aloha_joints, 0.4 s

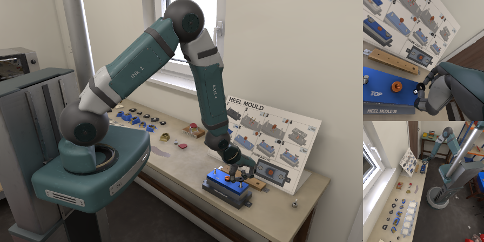R joints -40 43 125 -26 0, 421 318 87, 0 0 -100, 77 64 0, 8, tips 17 30 106, 18 63 107, 6 44 69. Torso joints 730. Base. Camera 479 -449 682, -31 85 -43, 94 34 -2
[-0.691, 0.756, 2.186, -0.447, -0.001, 0.09, 0.017, 0.030, 0.106, 0.018, 0.063, 0.107, 0.006, 0.044, 0.069, 0.730, 0.000, 0.000, 0.000]

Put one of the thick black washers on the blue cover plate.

[-0.683, 0.761, 2.189, -0.455, 0.073, 0.07, 0.017, 0.031, 0.105, 0.018, 0.061, 0.107, 0.006, 0.044, 0.069, 0.730, 0.000, 0.000, 0.000]
